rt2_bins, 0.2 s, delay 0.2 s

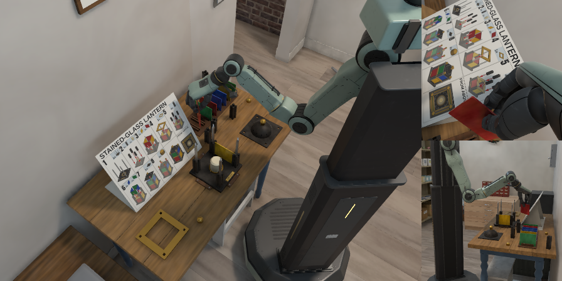R 300 528 209, 13 8 -99, -11 99 6, 0, tips 20 49 148, 31 66 150, 8 66 149, -13 52 68. Base. Camera -712 537 1285, 61 -4 -79, -5 -100 1

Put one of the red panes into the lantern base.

0 107 128 133 128 128 100 255 128 128 128 128 128 128 128 128 128 128 128 128 128 128 128
